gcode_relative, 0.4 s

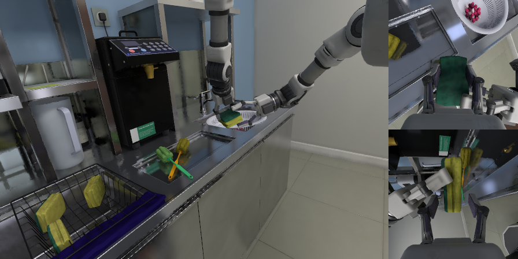R 641 149 363, 0 95 -31, 6 -31 -95, 66. L 684 186 370, 51 -18 -84, 17 -94 30, 54. Camera -106 347 610, 94 -3 -35, -7 -99 -9

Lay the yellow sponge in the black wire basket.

T1 G91 G1 X0.9 Y9.1 Z-3.4
T2 G91 G1 X0.0 Y0.1 Z0.0 A0.0 B0.0 C0.0 S52.9
